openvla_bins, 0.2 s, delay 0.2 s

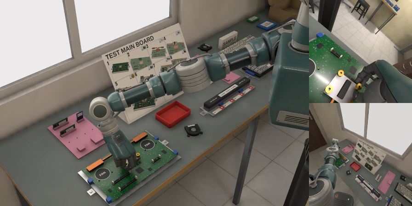R -104 208 1264, -6 74 67, 71 50 -49, 17, tips 15 31 125, 23 62 125, 6 63 125, -10 40 66, -22 39 60. Base. Camera 1802, 0 -78 -63

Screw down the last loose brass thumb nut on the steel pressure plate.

129 127 127 127 145 142 15 128 130 128 128 126 128 128 125 127 128 128 128 128 128 128 128 128 128
